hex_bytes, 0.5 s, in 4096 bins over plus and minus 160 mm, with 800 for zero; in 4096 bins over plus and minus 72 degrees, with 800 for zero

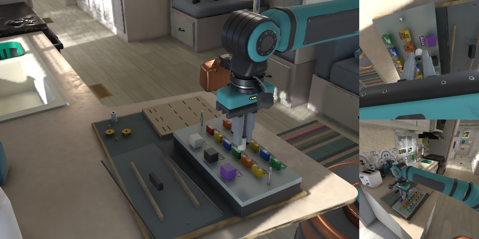R 123 460 687, 0 100 0, -88 0 -47, 15. Camera 608, -1 51 86, 100 3 0

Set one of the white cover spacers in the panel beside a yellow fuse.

A7272F89D800800800FF7
